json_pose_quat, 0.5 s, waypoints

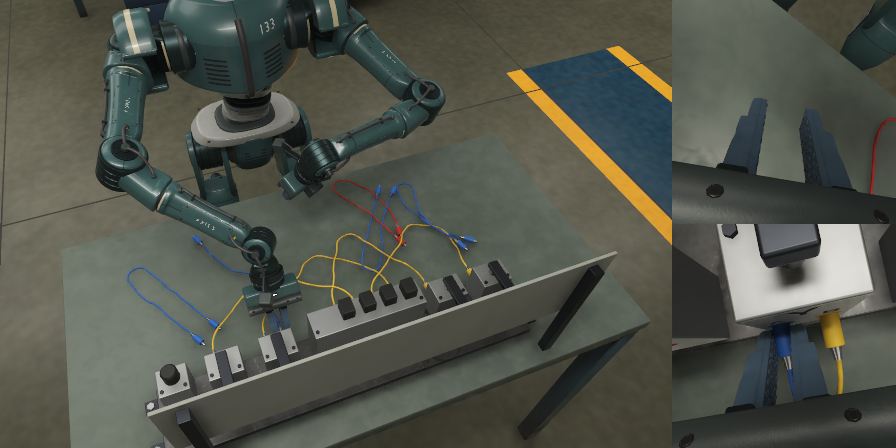R 634 -87 54, 50 1 -87, 1 -100 0, 12. L 325 36 136, -45 -21 -87, -42 91 0, 28. Base. Camera 1151 -148 1056, -59 21 -78, 34 94 0
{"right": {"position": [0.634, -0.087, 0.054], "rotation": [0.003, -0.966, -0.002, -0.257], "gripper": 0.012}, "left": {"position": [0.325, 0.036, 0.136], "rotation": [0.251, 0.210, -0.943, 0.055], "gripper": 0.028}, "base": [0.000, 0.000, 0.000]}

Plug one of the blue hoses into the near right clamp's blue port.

{"right": {"position": [0.631, -0.086, 0.055], "gripper": 0.027}, "left": {"position": [0.323, 0.036, 0.137], "rotation": [0.251, 0.209, -0.944, 0.055]}}
